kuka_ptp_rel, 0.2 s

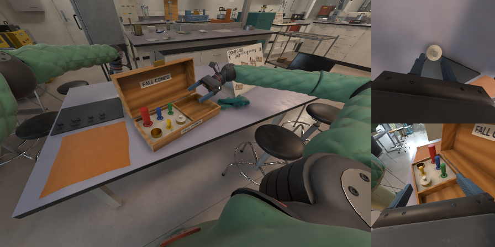R joints 103 87 -106 119 155 -56 -79, 601 -358 143, 5 93 -36, 100 -6 0, 110. L joints 102 0 -118 43 111 -89 -41, 1018 -28 70, -3 19 -98, -98 -19 0, 41. Torso joints 450. Base. Head -29 43. Camera 134 -45 464, 64 -35 -68, -48 -88 0

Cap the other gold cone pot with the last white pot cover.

L: PTP_REL {A1 -0.13, A2 0.60, A3 -0.14, A4 1.95, A5 -1.56, A6 1.28, A7 -2.90}
L: GRIP(37.7)
